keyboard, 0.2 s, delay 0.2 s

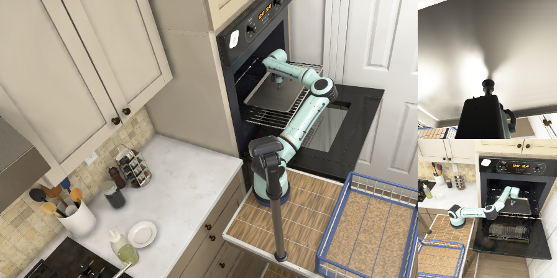R 190 1095 1567, 0 100 0, 53 0 85, 0. Camera 2213, -13 66 74, 98 20 0

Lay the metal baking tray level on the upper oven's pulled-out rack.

> d1 r6 s1 z40
